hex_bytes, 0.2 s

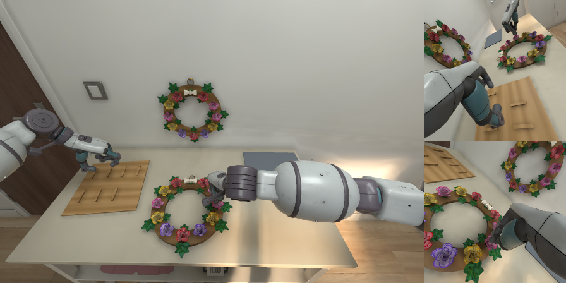R 19 592 398, 0 100 0, -32 0 95, 0, tips 14 61 149, 29 52 150, 8 56 83. L -439 527 499, 0 100 0, -94 0 -35, 31, tips 24 -23 135, 24 -93 136, 8 -55 93. Base. Head 0 38. Camera 670, 0 62 79, 100 0 0

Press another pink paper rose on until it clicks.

800800800800800800FFF8008327FA8177DA7EC8007FF828800800800800800800BE9800800800800800800800800800800800800800800
